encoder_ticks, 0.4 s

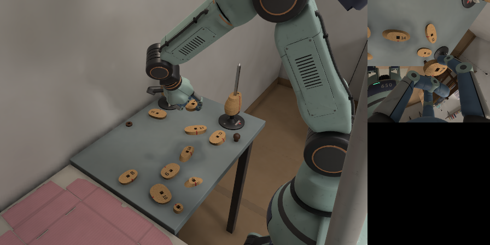R joints -4 15 109 -35 61 128, 409 -93 1007, -10 -50 -86, -19 -84 51, 42, tips 0 28 102, 26 13 150, -26 13 149. Torso joints 261. Base. Camera 37 634 1576, 37 -70 -61, -88 -48 1
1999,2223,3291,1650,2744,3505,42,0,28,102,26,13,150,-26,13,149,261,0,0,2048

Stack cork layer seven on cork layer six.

2138,2093,3329,1645,2748,3319,27,0,28,102,19,12,148,-20,12,148,261,0,0,2048
